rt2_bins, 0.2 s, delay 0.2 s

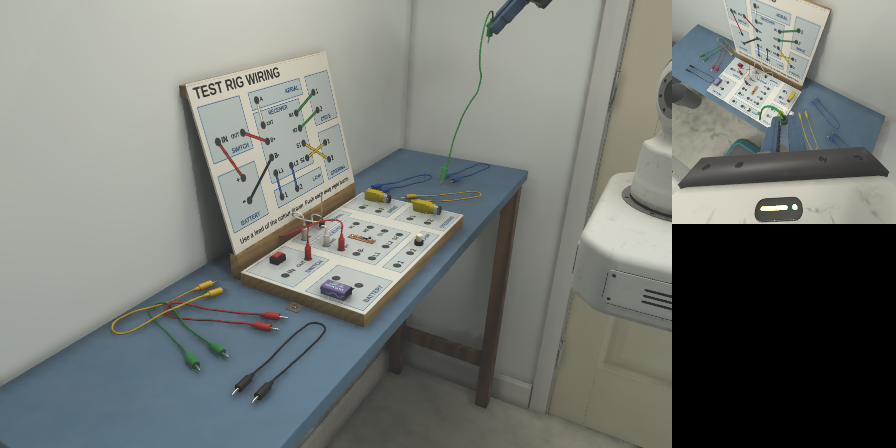R 435 -229 1227, 54 34 -77, 57 -82 4, 10. Base. Camera 91 908 1346, 48 -77 -43, -85 -53 0

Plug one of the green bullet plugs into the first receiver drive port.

0 126 97 108 129 129 126 255 128 128 128
